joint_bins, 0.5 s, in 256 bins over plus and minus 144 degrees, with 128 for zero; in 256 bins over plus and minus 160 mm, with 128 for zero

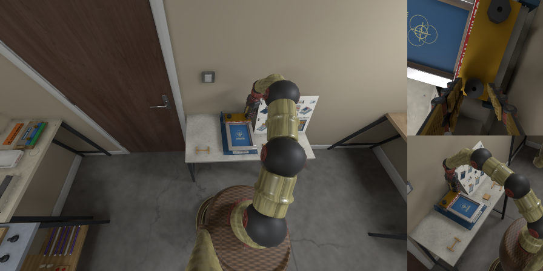R joints 9 50 25 57 0 47 -123, 760 -118 978, 1 0 -100, 91 41 1, 47. Torso joints 421. Base. Camera 48 193 1895, 48 2 -88, 5 -100 0

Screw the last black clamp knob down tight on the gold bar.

128 128 128 128 128 128 103 55 128 128 128 128
